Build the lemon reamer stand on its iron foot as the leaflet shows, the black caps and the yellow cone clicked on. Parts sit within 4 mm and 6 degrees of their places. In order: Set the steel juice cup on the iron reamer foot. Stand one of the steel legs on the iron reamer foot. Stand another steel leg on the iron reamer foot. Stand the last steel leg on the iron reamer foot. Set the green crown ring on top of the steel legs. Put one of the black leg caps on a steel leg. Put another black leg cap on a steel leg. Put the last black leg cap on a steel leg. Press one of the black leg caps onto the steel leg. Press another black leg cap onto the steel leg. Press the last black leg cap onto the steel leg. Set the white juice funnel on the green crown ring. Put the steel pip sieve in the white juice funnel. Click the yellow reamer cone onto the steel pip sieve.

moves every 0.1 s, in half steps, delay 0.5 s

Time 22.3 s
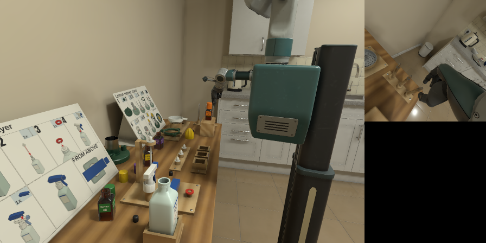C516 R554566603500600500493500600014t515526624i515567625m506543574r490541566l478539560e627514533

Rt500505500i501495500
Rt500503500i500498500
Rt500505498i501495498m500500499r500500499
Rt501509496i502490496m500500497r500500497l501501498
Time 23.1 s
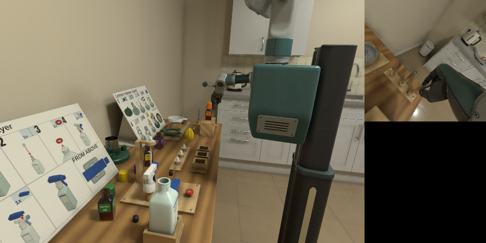C516 R554573603499600500493500600001t515535625i516559626m506543574r490541566l478539560e627514533

Rt502512496m500500497r500500497l500500498
R500496497
Rm500500497r500501497l500501498
R500496497
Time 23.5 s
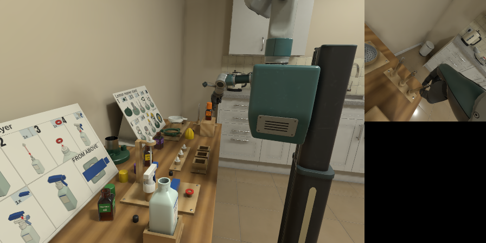C516 R554573603500600500493500600000t515536624i516558625m506543571r490541563l479540557e627514533

Rm500500497r500501497l500501498
hold
Rm500501497r499501498l500501498
R500482497
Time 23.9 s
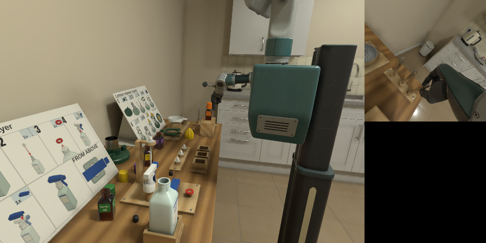C516 R554573603500600500493500600000t515536624i516558625m506544568r490541560l479540554e627514533

R500456497
R498426494500494500500
R492406486500488500500
R479402471500482500500
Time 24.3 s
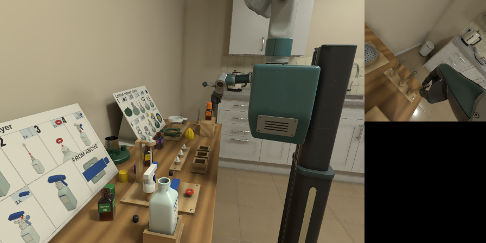C516 R554573603499600500493500600000t515536624i516558625m507544565r490542557l478541552e627514533

R463408450500480500500
R446428433500478500500
R435450419500478500500
R430472413500478500500
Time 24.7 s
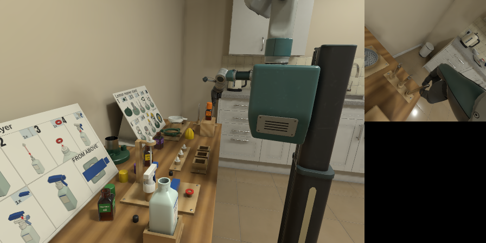C516 R554563603500600500491500600000t515536624i516558625m507545563r490542556l478542551e628513533

R427484410500478500500
R426492408500478500500
R426494408500480500500
R426496408500480500500
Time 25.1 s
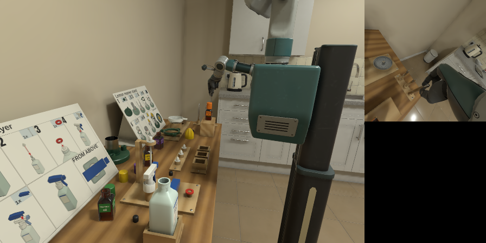C516 R545546593499600500477500597000t515536624i516558625m507545563r490542556l478542551e627513533

R428496407497478500500
R428494407497478500500
R428494407500478500500
R426494408500478500500
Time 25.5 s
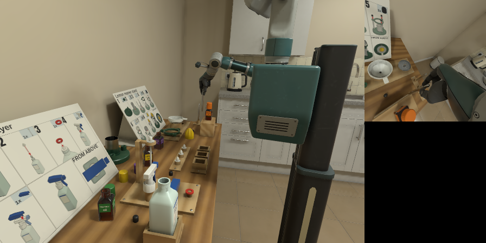C516 R531543575500600501462499592000t515536624i516558625m507545563r490542556l478542551e622514536

R426494408500478500500
R426494408498480501500
R428494407498480501500
R428494407500478500500
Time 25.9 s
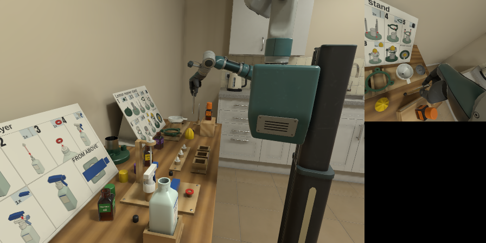C516 R516543556500600500449500586000t515536624i516558625m507545563r490542556l478542551e612515540

R428494407500478500500
R429496408500478500500
R429496408500478500500
R429494408500478500500t503512496r500501500
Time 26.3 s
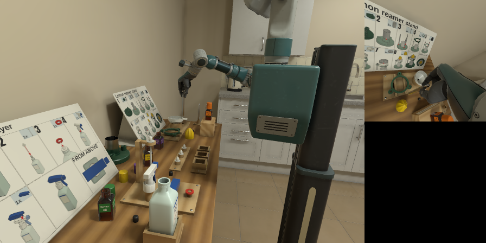C516 R501542538500600500437500577000t515536624i516558625m507545563r490542556l478542551e595518543

R428494407498480501500
R428494407498480501500
R429494408501480502500
R429494408501478502500
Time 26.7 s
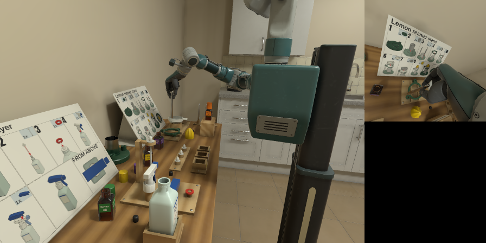C516 R486541519500600500425500567000t515536624i516558625m507545563r490542556l478542551e575520543

R429494408501478502500
R426494408498478501500
R427494410498480501500
R429496408500480500500
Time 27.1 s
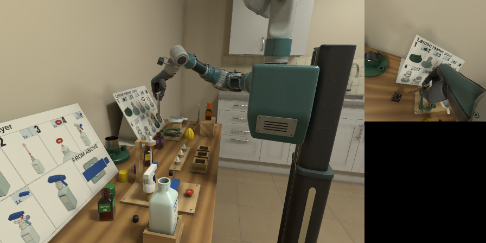C516 R471540501500600499416500555000t516536624i516558625m507545563r490543556l478542551e555521538

R429496408501478502500
R429502408501478502500
R430514410500478503500
R436536418500480503500
